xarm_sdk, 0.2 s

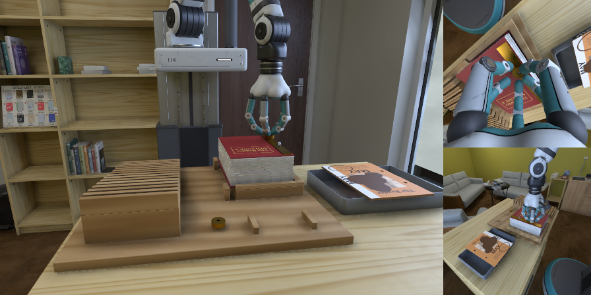R 462 222 143, -1 0 -100, 100 7 -1, 25, tips 0 -25 146, 19 -6 144, 11 14 143, -8 17 145, -23 -2 144. Base. Camera 1215 17 303, -96 10 -26, 10 99 -1
arm.set_servo_cartesian([461.7, 222.5, 142.8, -179.4, -0.1, 94.1])
arm.set_gripper_position(132)
arm.move_thumb(0.0, -24.7, 146.2)
arm.move_index(19.3, -6.4, 143.9)
arm.move_middle(10.9, 13.9, 142.9)
arm.move_ring(-7.5, 16.8, 145.0)
arm.move_little(-22.9, -2.2, 144.1)
base.move(0.0, 0.0, 0.0)

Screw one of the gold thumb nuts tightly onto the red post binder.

arm.set_servo_cartesian([492.3, 201.8, 154.2, -179.4, -0.1, 100.1])
arm.set_gripper_position(118)
arm.move_thumb(0.0, -25.1, 146.1)
arm.move_index(20.3, -6.4, 144.9)
arm.move_middle(8.9, 12.9, 141.9)
arm.move_ring(-7.5, 17.8, 145.0)
arm.move_little(-22.9, -3.3, 145.1)
base.move(-0.1, 0.0, 0.0)
